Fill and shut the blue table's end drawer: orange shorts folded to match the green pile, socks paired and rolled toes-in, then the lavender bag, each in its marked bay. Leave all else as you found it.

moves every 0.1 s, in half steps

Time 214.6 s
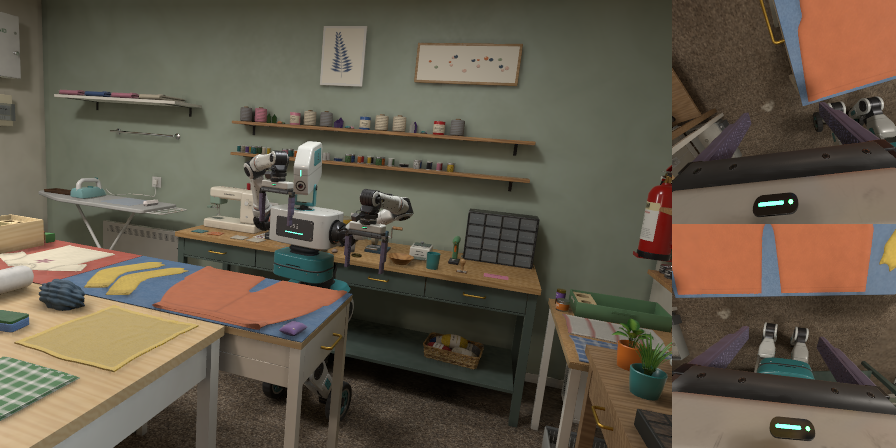C510 R441591733500600500412500548128e407540798 L532618673500600500412500548128e571566736

hold
B500500502
B500500508
B500500517
B500500525
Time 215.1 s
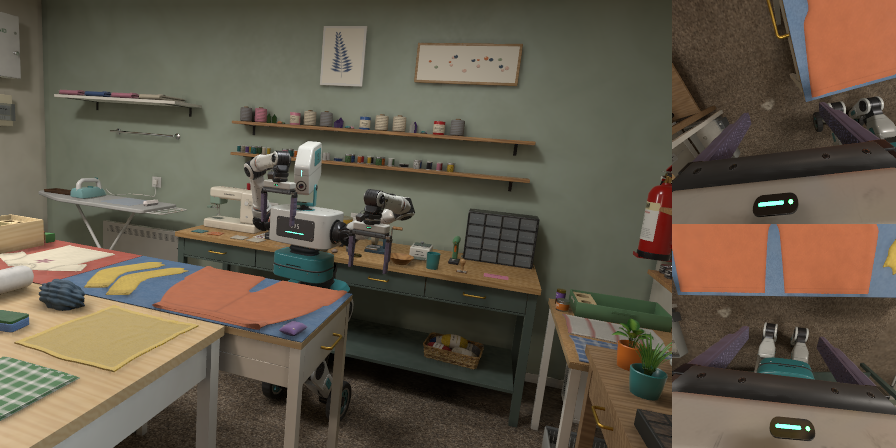C510 R445591732500600500411500545128e408540796 L537618676500600500410500545128e573566738

L502500500 B500500533
B500500540
R502500500 L502500500 B500500547
L502500500 B500500554
B500500560
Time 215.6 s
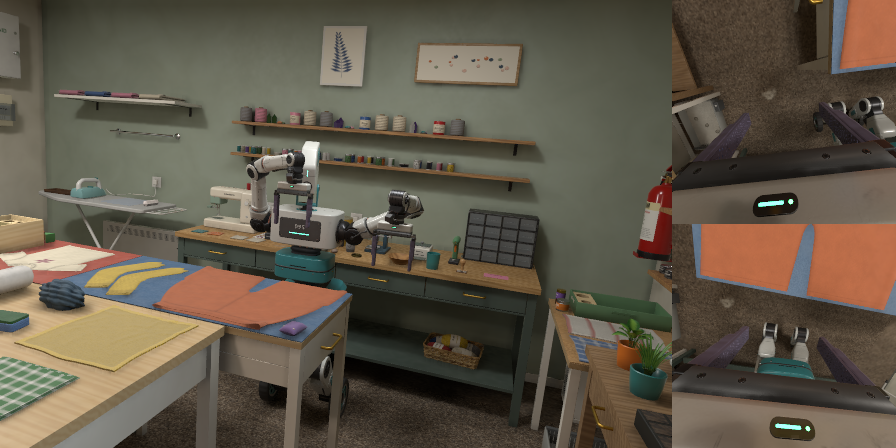C510 R461591728500600500404500528128e413540785 L563618689500600500404500528128e586567756

B500500565
B500500570
R502500499 B500500573
L501500502 B500500576
R500500500 B500500578
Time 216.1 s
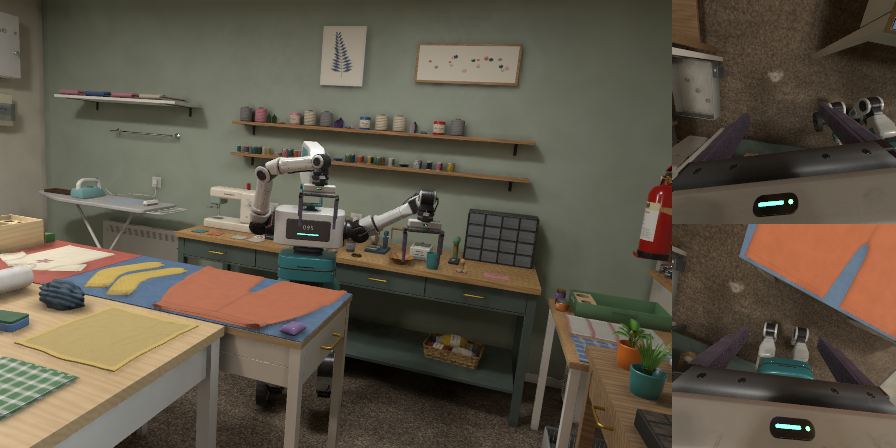C510 R488591727500600500400500500128e425541769 L596618719500600499400500500128e599567789

B500500580
B500500580
B500500580
B500500578
B500500576
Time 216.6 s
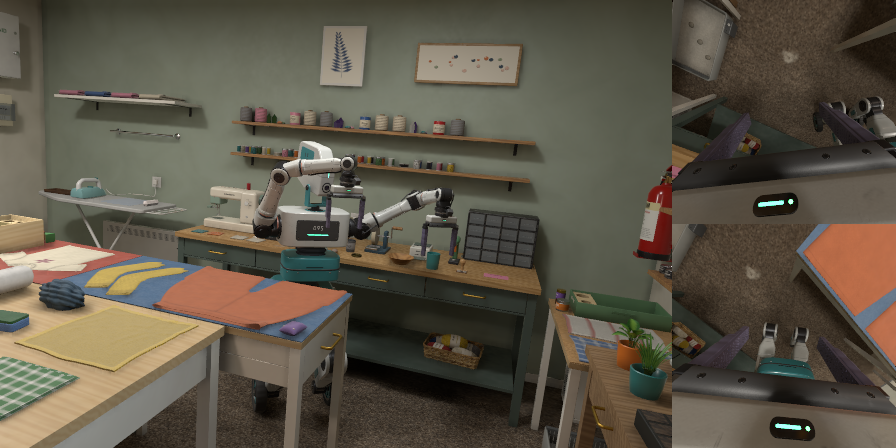C510 R515591736500600500405500469128e443540757 L621618761500600499405500469128e603567829

B500500573
B500500570
B500500565
B500500560
L500500498 B500500554
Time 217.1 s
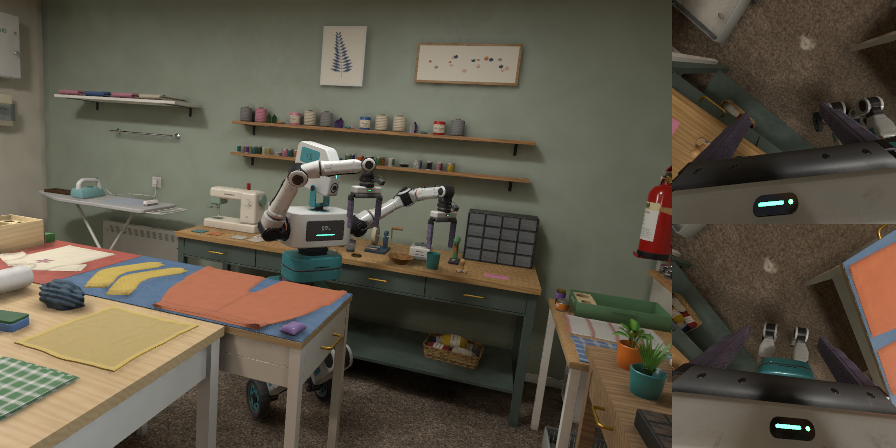C510 R535591749500600500416500446128e461540750 L631618800500600499416500446128e596567862

B500500547
L499500498 B500500540
R498500500 B500500533
B500500525
B500500517
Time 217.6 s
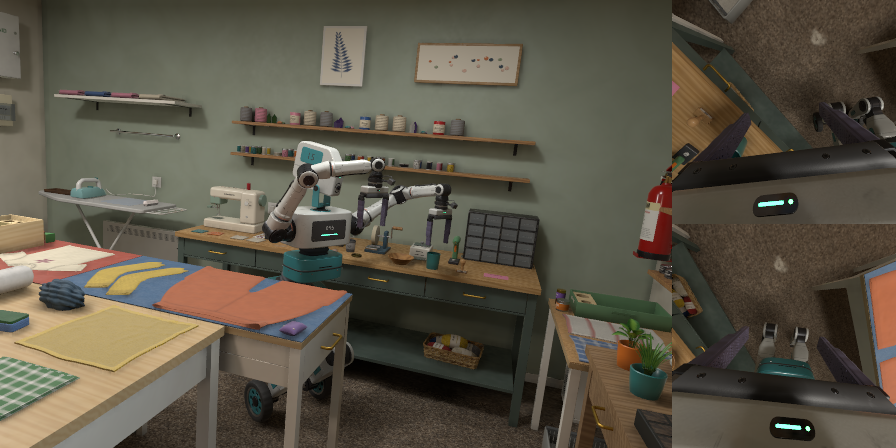C510 R544591758500600500424500435128e471540749 L632618821500600499424500435128e589567879

R499500498 L500500498 B500500509
B503500502
B510500499
L500500498 B521500500
B533500501
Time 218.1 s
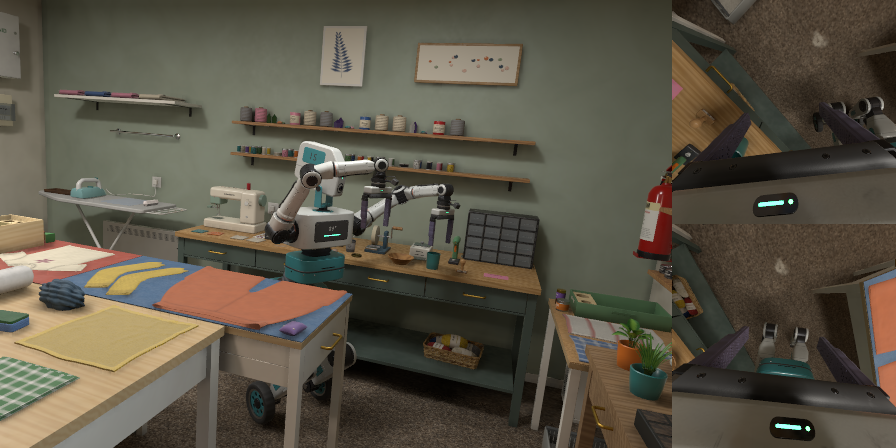C510 R548591753500600500424500435128e474540745 L636617817500600499424500435128e591566877

B543500500
B551500500
B557500500
B561500501
B563500501
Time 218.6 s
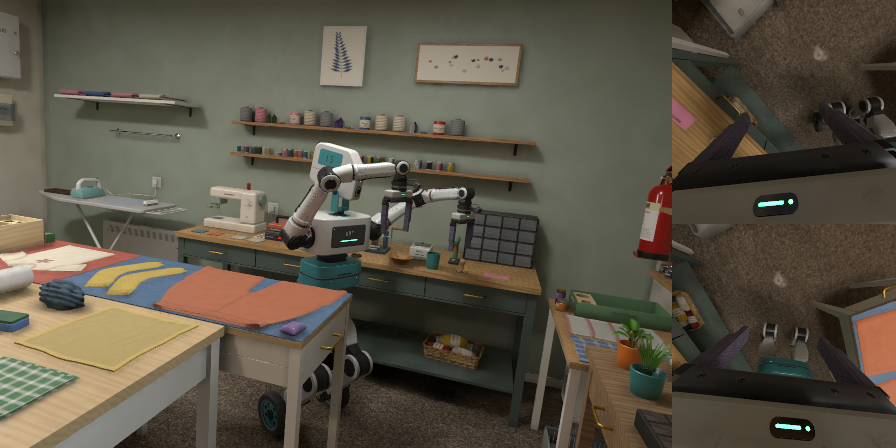C510 R569591730500600500424500435128e493540723 L656618794500600500424500435128e610566855

B564500500
B562500500
B558500500
B552500500
B544500500
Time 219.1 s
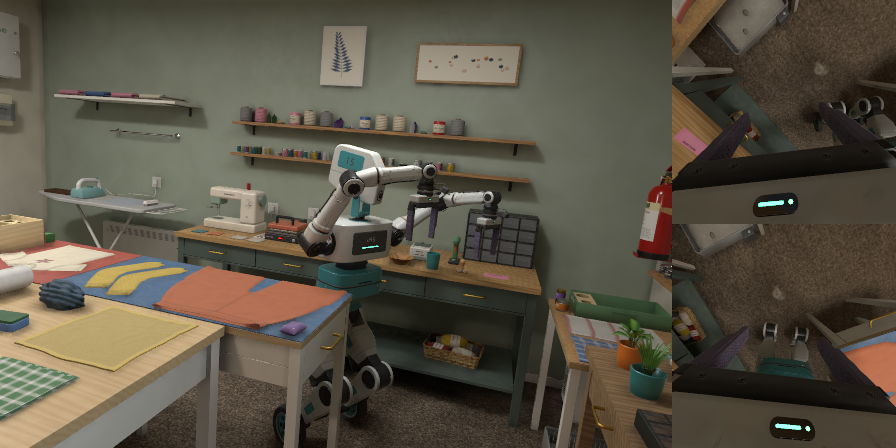C510 R590591705500600500424500435128e516540698 L678618769500600500424500435128e632566830

B535500500
B525500500
B514500500
B504500499
B500500494
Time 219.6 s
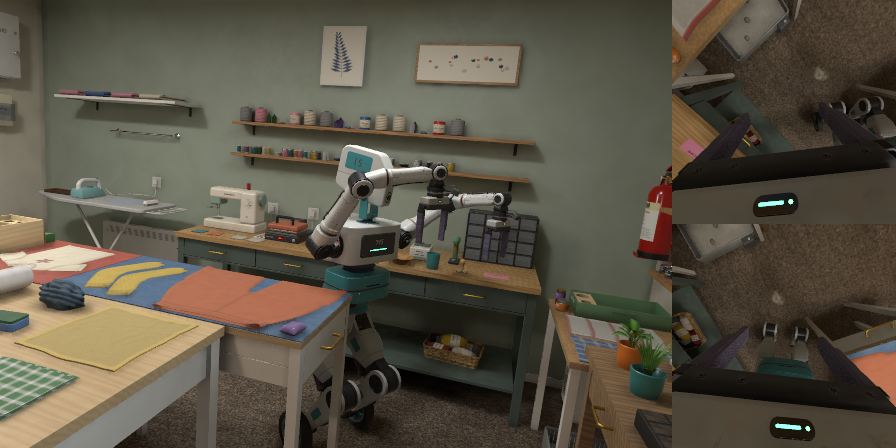C510 R596591698500600500424500435128e523540689 L684618762500600500424500435128e640566820

B499500485
B500500475
L500500498 B500500465
L500500498 B501500457
B501500450
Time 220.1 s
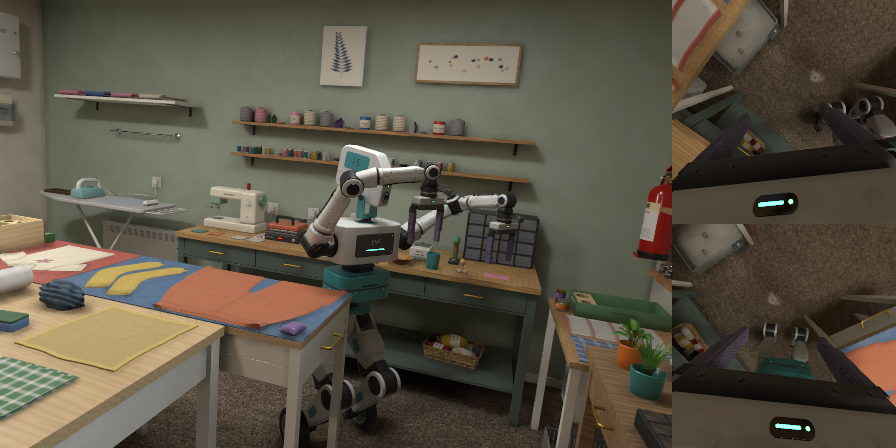C510 R587591690500600500416500445128e515540690 L683618742500600500416500445128e645566808

L500500498 B500500444
L499500498 B500500437
R498500500 B500500432
R499500498 B500500428
B500500424
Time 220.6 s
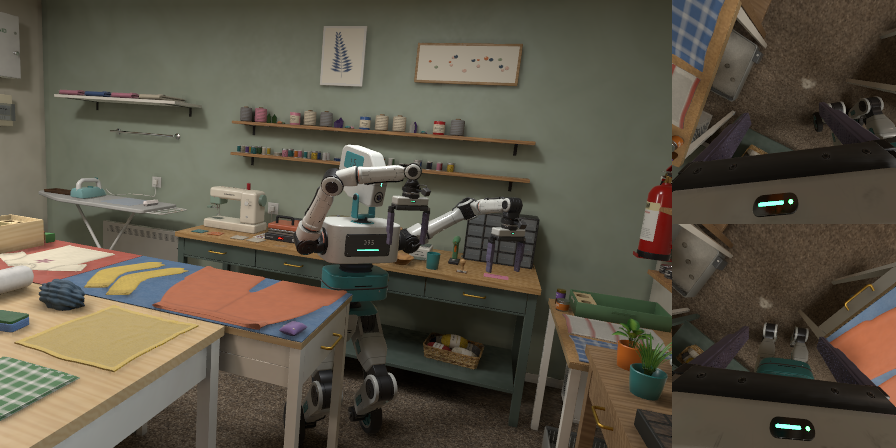C510 R567591676500600500405500468128e498540694 L673618702500600500405500468128e653566777

B500500422
B500500421
B500500422
B500500423
B500500425
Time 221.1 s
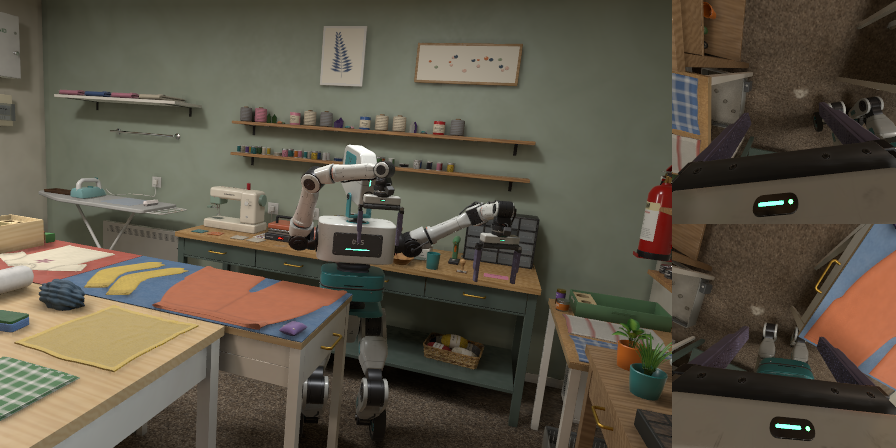C510 R540591668500600500400500498128e480540706 L648618660500600500400500498128e652566737

B500500428
B500500432
B500500437
B500500444
B500500451
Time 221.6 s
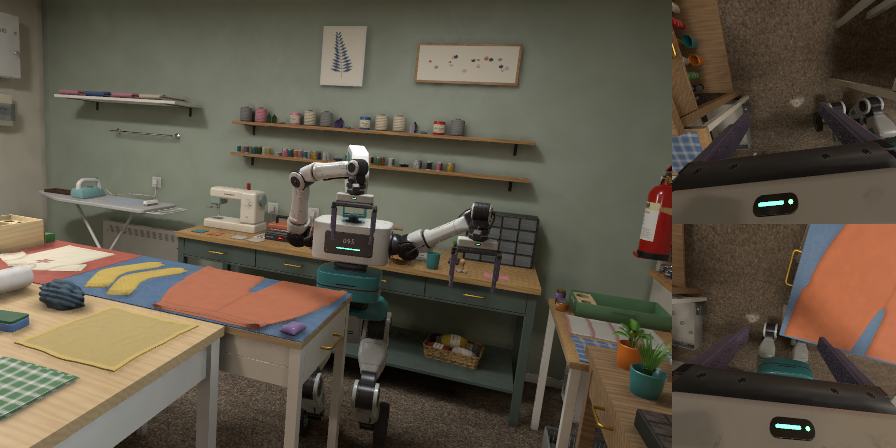C510 R517591667500600500403500523128e467540720 L620618634500600500403500523128e642566706

L502500500 B500500459
R502500500 B500500467
B500500475
L502500500 B500500484
hold
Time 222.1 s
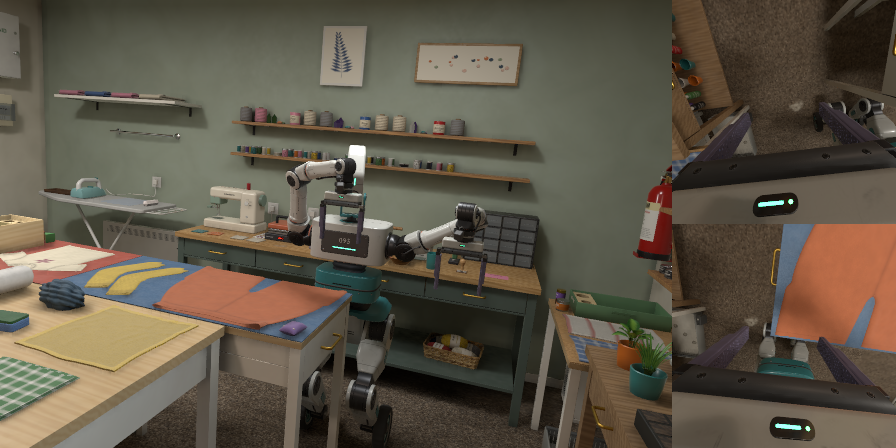C510 R508591669500600500405500533128e463540727 L607618625500600500405500533128e635566693

L502500500
hold
hold
hold
L484502498500500502460
L466504496501500504460
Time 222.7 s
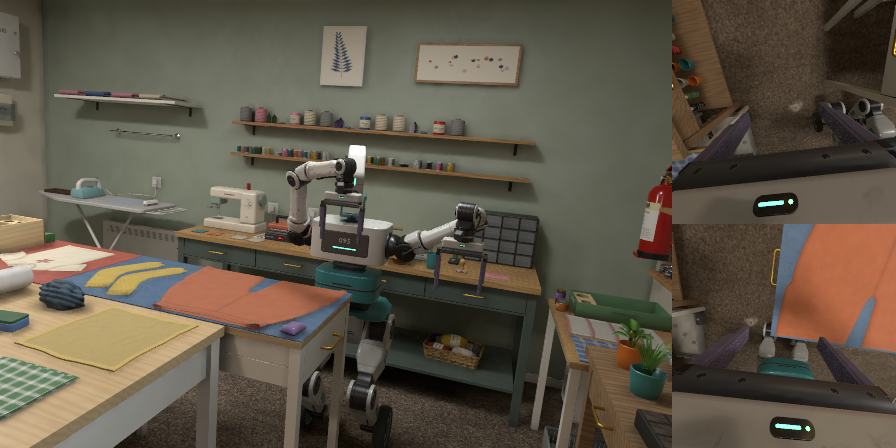C510 R508591669500600500405500532128e463540727 L606618625499600500405499532128e635566693

L450508494500500506460
L436512492499500510460
L421518493499498512460
L409520492499498514462
L405524493499500514500
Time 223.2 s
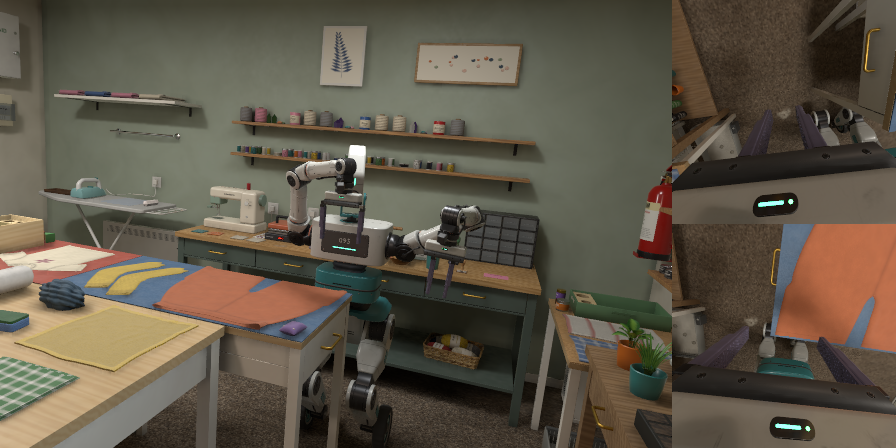C510 R508591669500600500405500532128e463540727 L587622623490599500406491532035e630564688

L405528493499500514500
L406530495498498516500
L410530498500498516500
L412532498500500516500
L412534498498500516500
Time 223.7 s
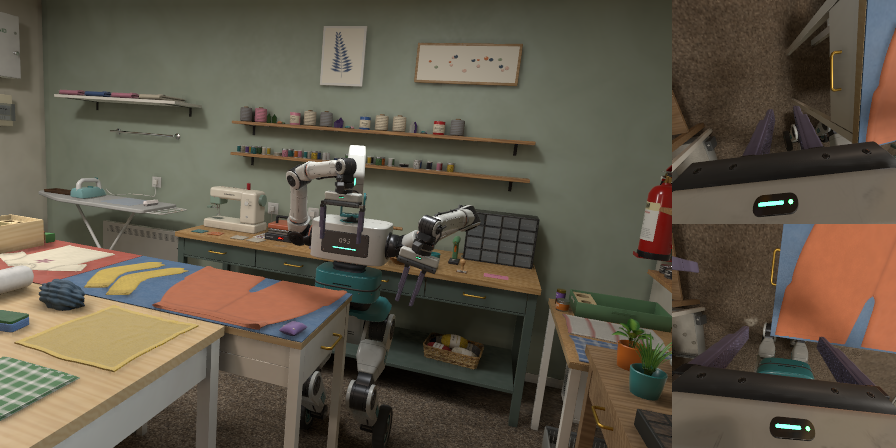C510 R508591669500600500405500532128e463540727 L561630622477597499407478531036e623564681

L413536501498498516500
L417536504499498514500
L418540506499500514500
L418544506499500514500e483522471
L420548507499498514500e482528466
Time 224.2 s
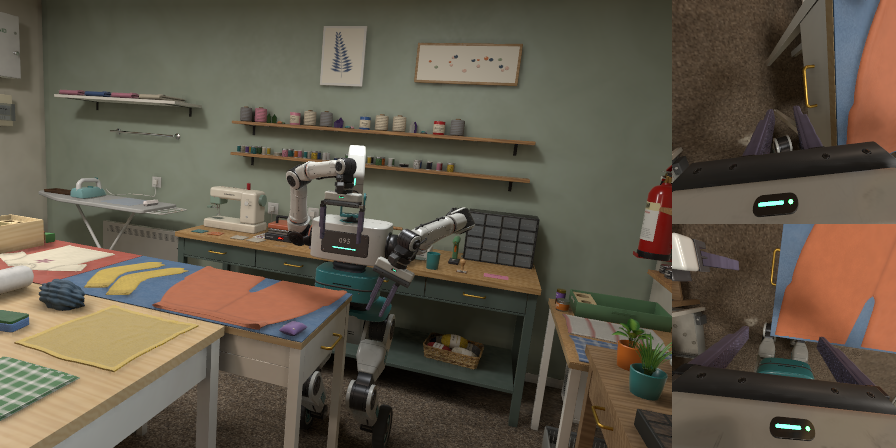C510 R508591669500600500405500532128e463540727 L537641623465593498411467531036e617566674

L423550510499498512500
L434546510499500510500
L446542509499500510500
L461532507
L472522505499500506500
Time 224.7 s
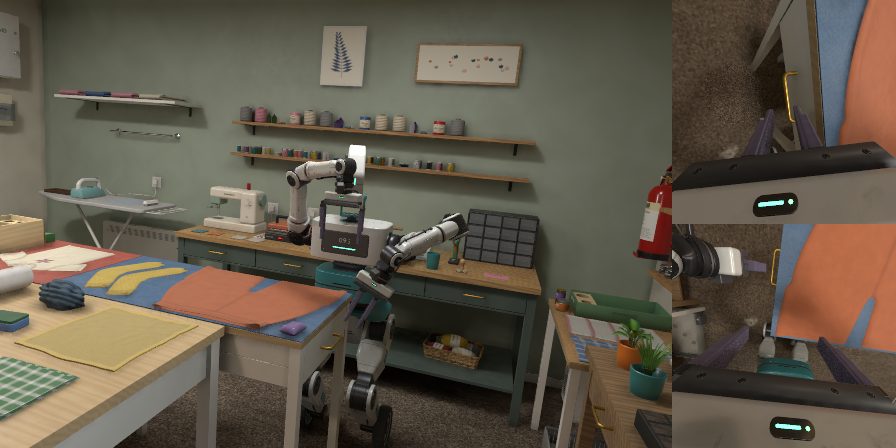C510 R508591669500600500405500532128e463540727 L521653626457590498414459530036e609570667

L485512502
hold
hold
hold
L490518499500500500494
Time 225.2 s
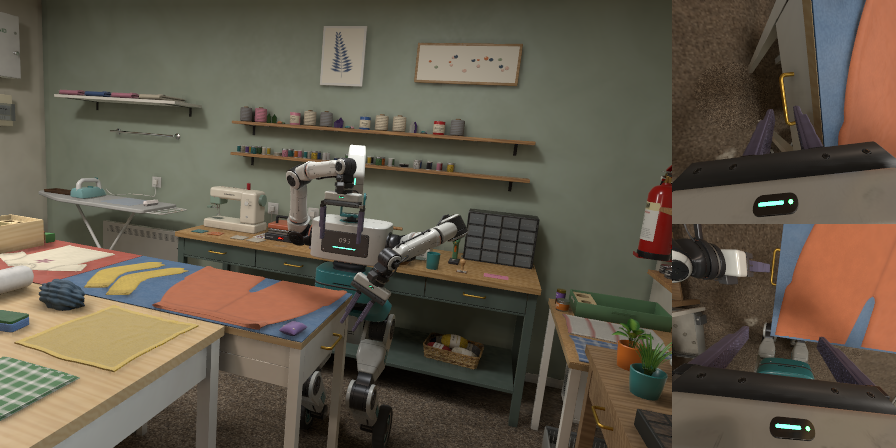C510 R508591669500600500405500532128e463540727 L518655626455589497415458530036e609571666

L479538501
L475546500
L477542500
L487526501
hold
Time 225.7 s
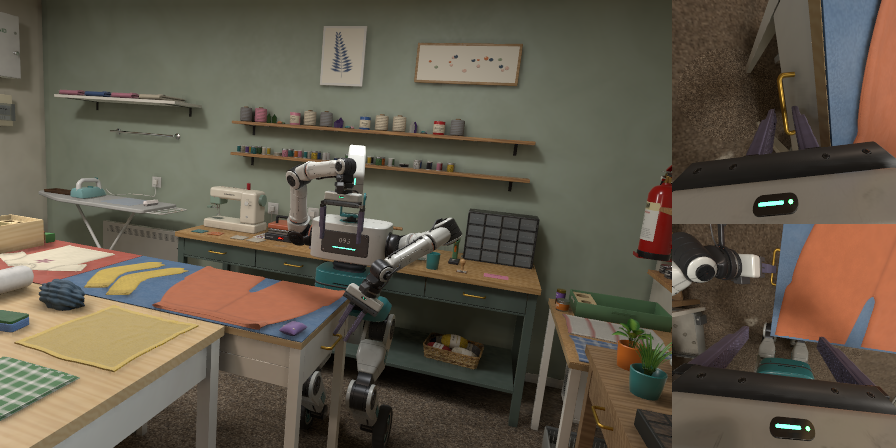C510 R508591669500600500405500532128e463540727 L513665626455589498414458530030e603574662

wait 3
L498502500
L496506499
L494508499
L494510499
L494510500
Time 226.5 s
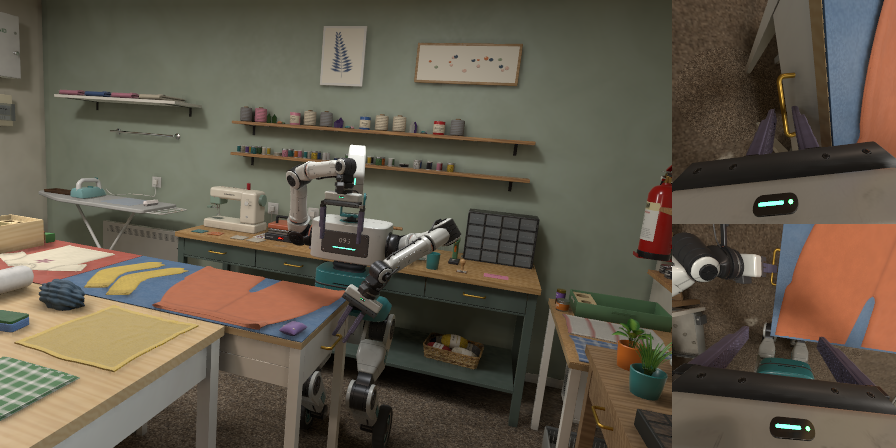C510 R508591669500600500405500532128e463540727 L512666626455589498414458530030e602575662

L496510501
L496510499
L496510499
L494510500
L494510500
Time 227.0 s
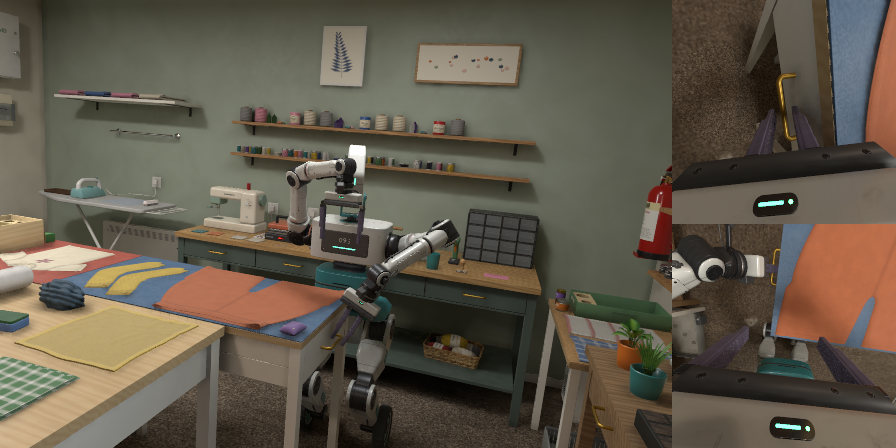C510 R508591669500600500405500532128e463540727 L511669626455589498414458530030e600576660

L496510499
L496510499
L494510499
L494510499
L496508499
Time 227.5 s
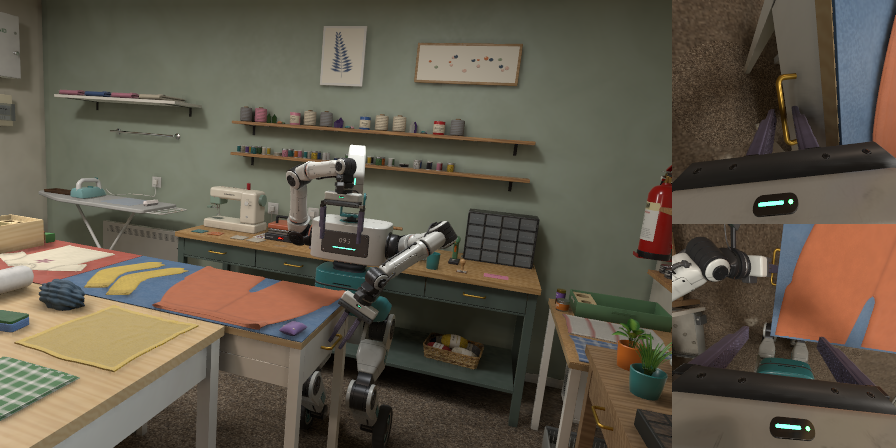C510 R508591669500600500405500532128e463540727 L509672626455589498414458530030e598577659

hold
hold
L498498501500500500470
hold
L498498501
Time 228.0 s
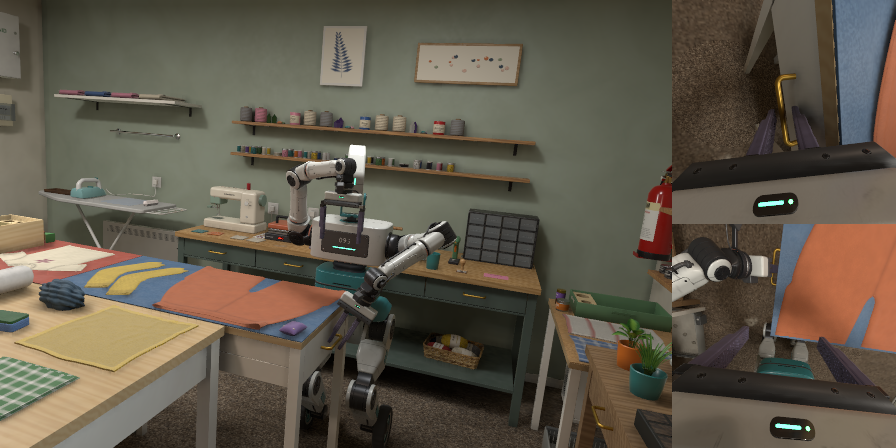C510 R508591669500600500405500532128e463540727 L509672626455589498414458530030e598577659

hold
hold
hold
hold
L496498501500498502500
hold
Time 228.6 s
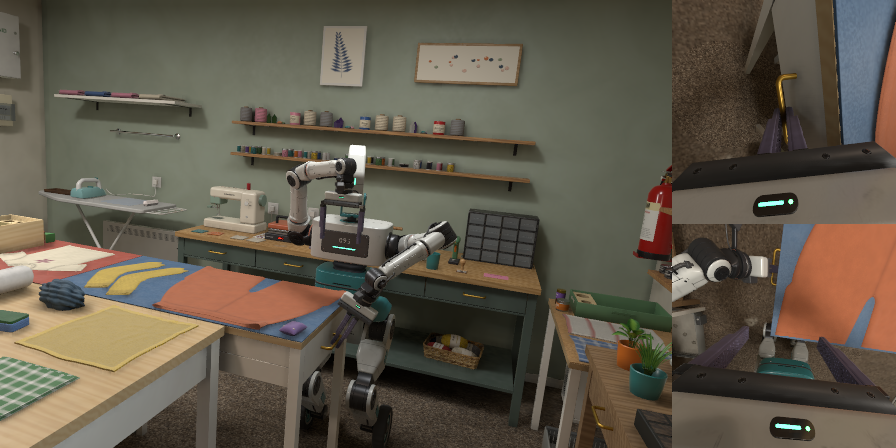C510 R508591669500600500405500532128e463540727 L509673626455589497415458531010e598577659

hold
L498498501
L502498499
L509498496
L520498493500498500500
L534498488
L545498485
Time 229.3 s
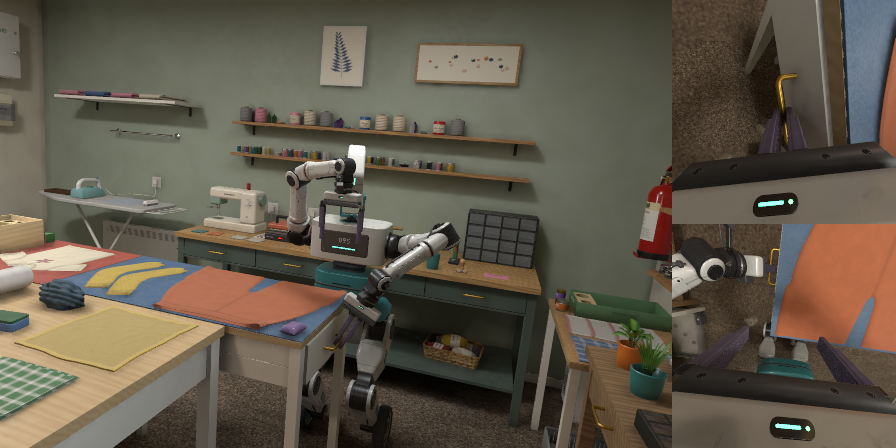C510 R508591669500600500405500533128e463540727 L513672625454589498415457531010e601578660

R504500501 L552498482
L554498481
R500500500 L552498482
L552498482
L552498482
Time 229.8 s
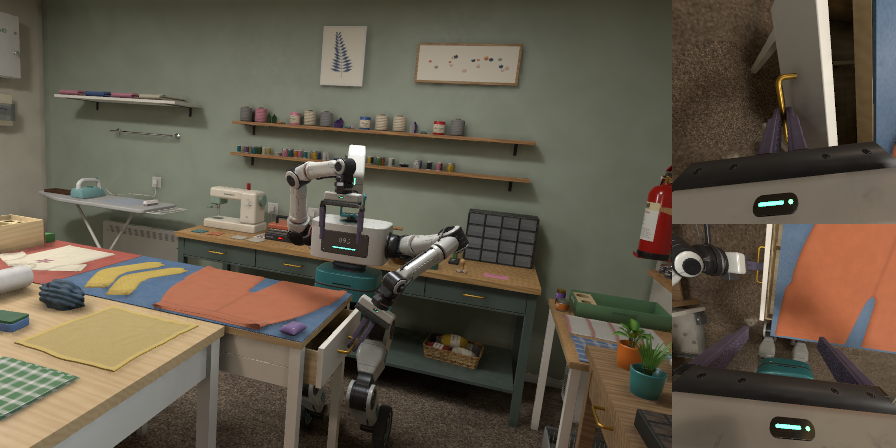C510 R508591669500600500405500533128e463540727 L523672621454589498415457531010e610581662

L554498483
L552498482
L554498483
L554498483
L554498483
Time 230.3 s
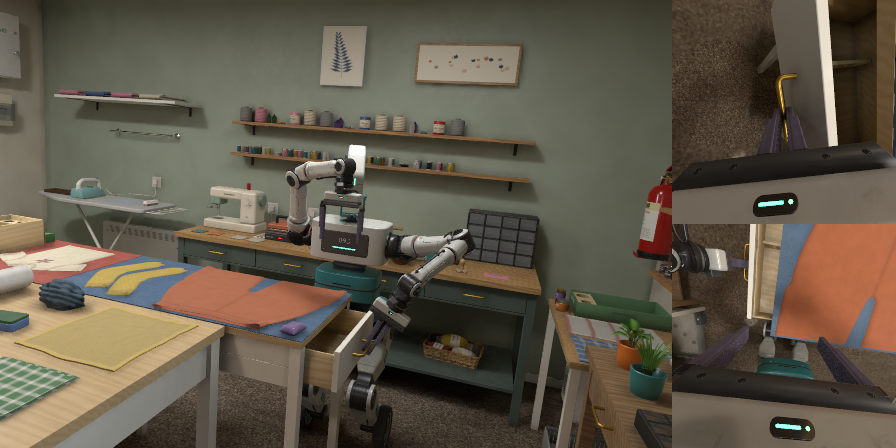C510 R508591669500600500405500532128e463540727 L536672616454589497415457531010e618584665

L552498482
L552498482
L554498483
L554498481
L554498483
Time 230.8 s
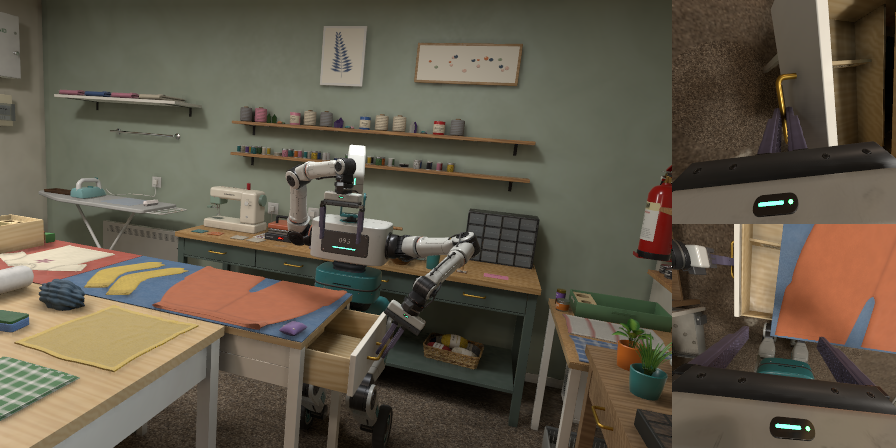C510 R508591669500600500405500533128e463540727 L548672612454589498415457531010e623586668

L552498482
L552498482
L554498481
L554498481
L554498481
